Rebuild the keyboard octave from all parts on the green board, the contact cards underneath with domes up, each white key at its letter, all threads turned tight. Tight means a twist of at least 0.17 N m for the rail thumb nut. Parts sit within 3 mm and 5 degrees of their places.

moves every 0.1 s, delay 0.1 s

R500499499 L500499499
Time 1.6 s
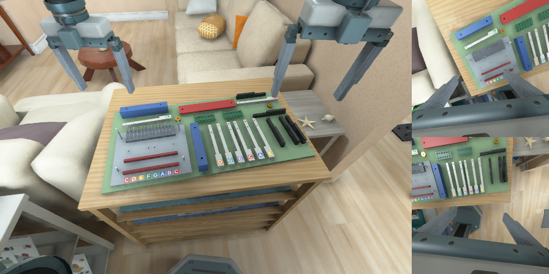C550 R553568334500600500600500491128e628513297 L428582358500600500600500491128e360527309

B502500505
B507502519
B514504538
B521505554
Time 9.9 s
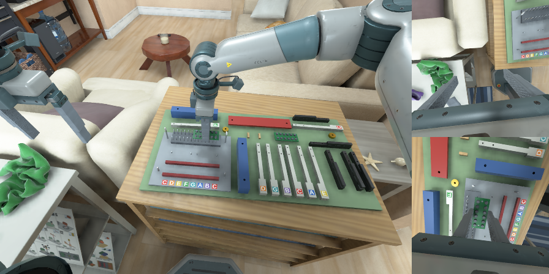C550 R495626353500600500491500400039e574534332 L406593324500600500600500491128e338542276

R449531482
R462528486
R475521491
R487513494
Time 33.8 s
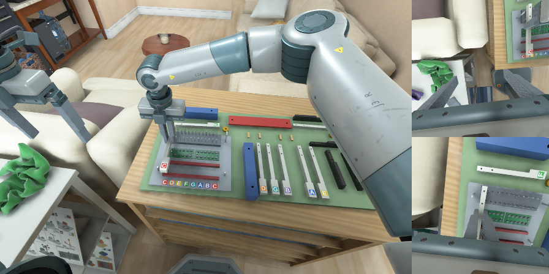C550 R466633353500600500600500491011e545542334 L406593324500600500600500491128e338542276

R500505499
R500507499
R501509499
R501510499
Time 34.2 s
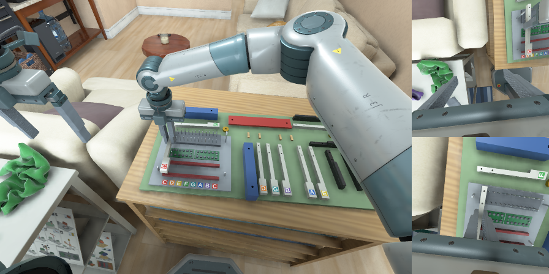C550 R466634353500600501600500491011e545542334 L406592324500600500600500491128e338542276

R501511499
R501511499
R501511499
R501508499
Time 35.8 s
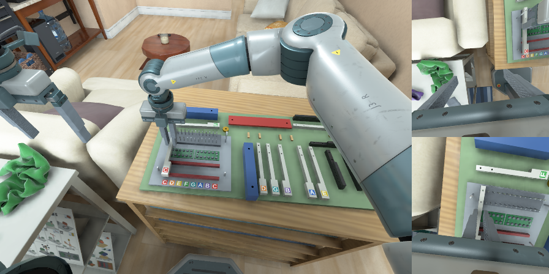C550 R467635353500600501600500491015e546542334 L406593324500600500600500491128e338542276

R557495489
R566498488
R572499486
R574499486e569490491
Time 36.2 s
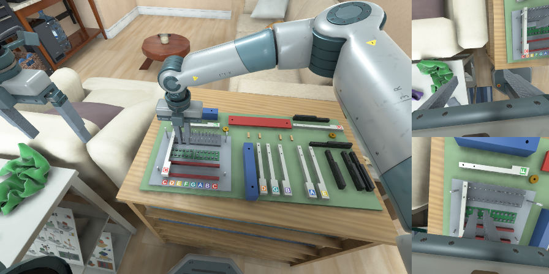C550 R481632350500600501600500491015e561538334 L406593324500600500600500491128e338542276

R574499486
R574499486
R574499486
R575499486
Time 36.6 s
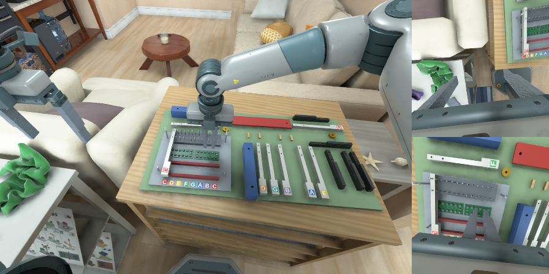C550 R503632347500600501600500491015e582535331 L406593324500600500600500491128e338542276

R575499486e568495473
R574499485e565496470
R570499486e562497468
R565500487e554500469
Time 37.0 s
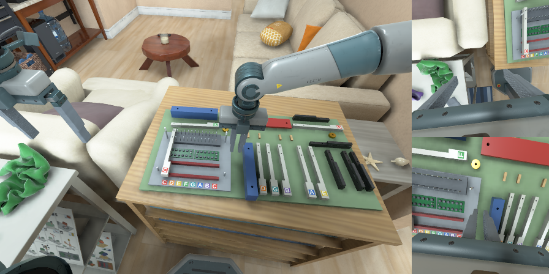C550 R525632343500600501600501491015e603534323 L406593324500600500600500491128e338542276

R552502490e543502474
R538504493e530503481
R522504495
hold
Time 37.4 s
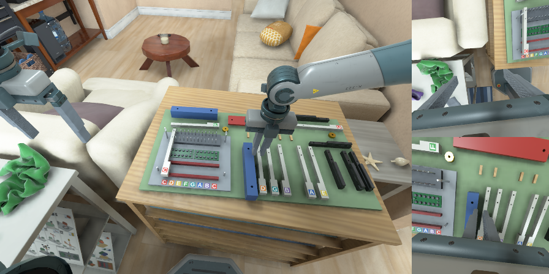C550 R542633340500600501600500491015e618534315 L405593324500600500600500491128e337542276

hold
hold
hold
R501506499500500500505
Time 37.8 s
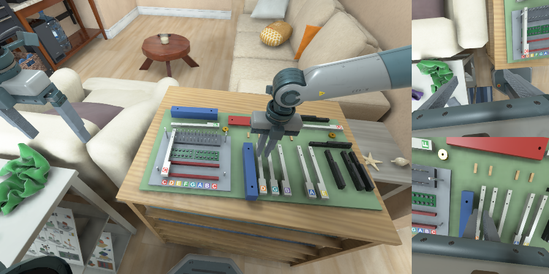C550 R545634339500600500600500491015e620535313 L405593324500600500600500491128e338542276

R501512499
R501518500
R501520500
R501521500
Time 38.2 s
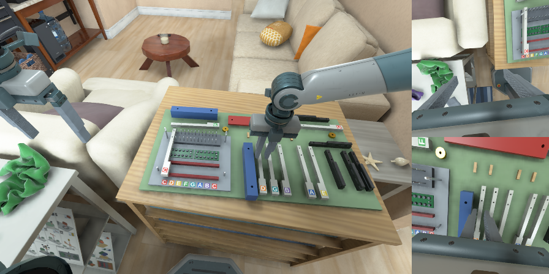C550 R545637339500600500600500491020e619536314 L405593324500600500600500491128e338542276

R501521499
R501517499
R501513498
R501507499500501500500
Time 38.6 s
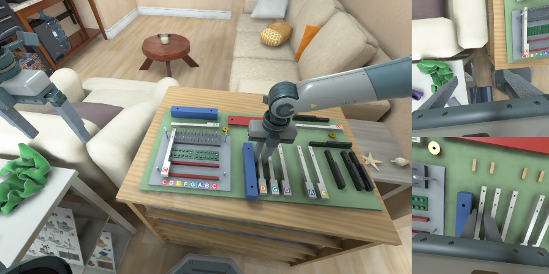C550 R545643339500600500600500491020e619541315 L405593324500600500600500491128e338542276

hold
hold
hold
R500499499
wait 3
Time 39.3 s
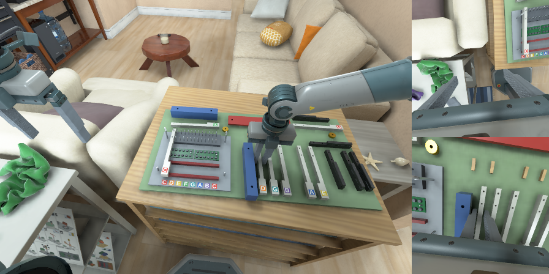C550 R545645339500600500600500490020e619542315 L405593324500600500600500491128e338542276

R501499499500500500489
hold
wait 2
R501495499500500501497
R501488499
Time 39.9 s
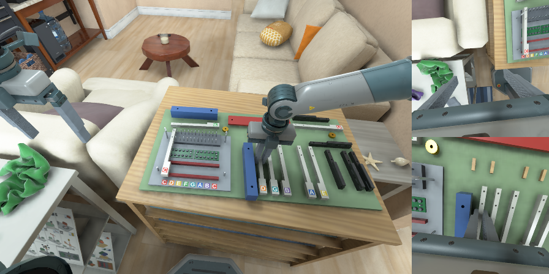C550 R545645339500600500600500490012e618542315 L405593324500600500600500491128e338542276

R500474499e502483496
R500459499e501472494
R494449500
R485449501
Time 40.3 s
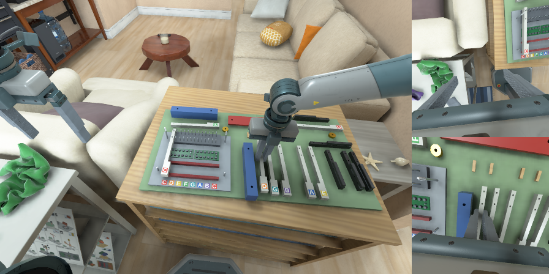C550 R545639339500600500600500490011e619538314 L405593324500600500600500491128e337542276

R470459504
R455473507
R442486510e445492530
R433494511e437496533
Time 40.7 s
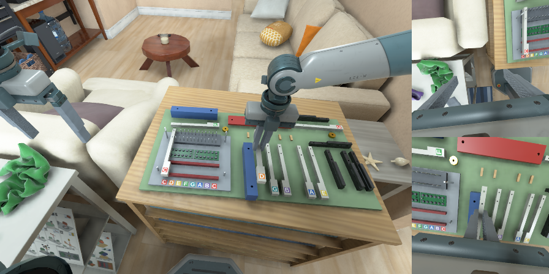C550 R538626341500600500600500490011e614530316 L405592324500600500600500491128e337542276

R429498511
R427498511
R427499511
R427499512
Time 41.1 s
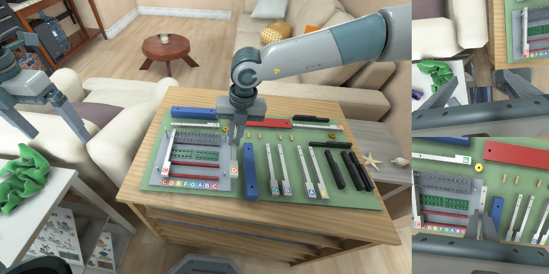C550 R518625344500600499600500490011e595529325 L406593324500600500600500491128e338542276

R426500511e429506518
R426502511
R428506511
R433515511
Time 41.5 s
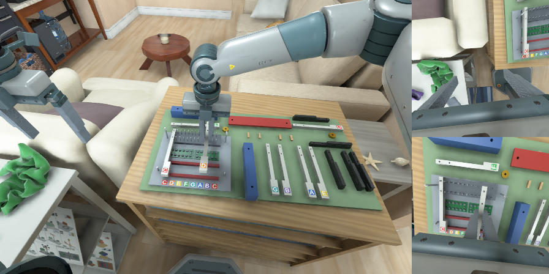C550 R495625348500600499600500490011e574531332 L406593324500600500600500491128e338542276

R443520509
R457520507
R473515504
R486510502
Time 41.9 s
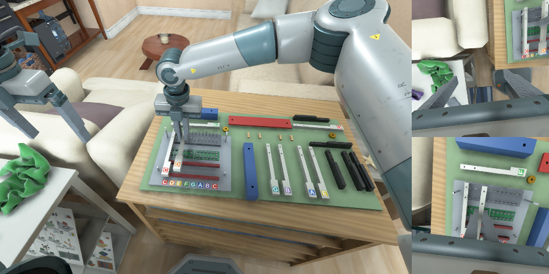C550 R477629352500600499600500490011e556537334 L406593324500600500600500491128e338542276

hold
R499503499
hold
hold
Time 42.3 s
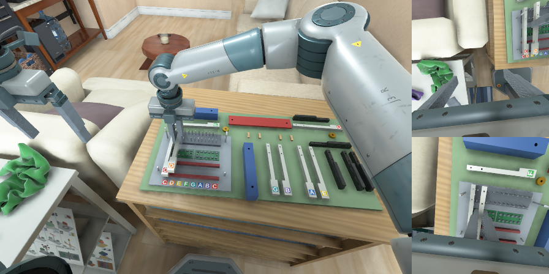C550 R473632352500600500600500490011e552539334 L406593324500600500600500491128e338542276

hold
hold
R501500499501499500500
R501501499
R501503499
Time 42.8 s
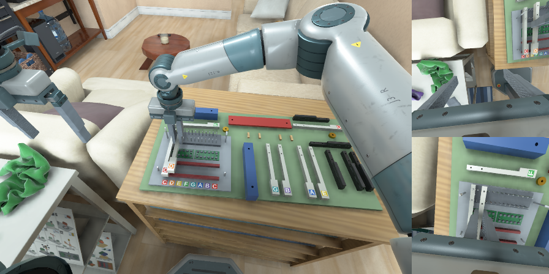C550 R473633352500600500600500490011e552539334 L406593324500600500600500491128e338542276

R500505499500499500500
R500507499
R501509499
R501510499
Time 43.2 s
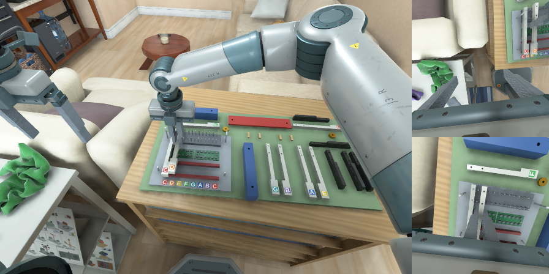C550 R473634352500600500600500492011e552540334 L406593324500600500600500491128e338542276

R501511499
R500511499500501500500
R500511499
R501508499
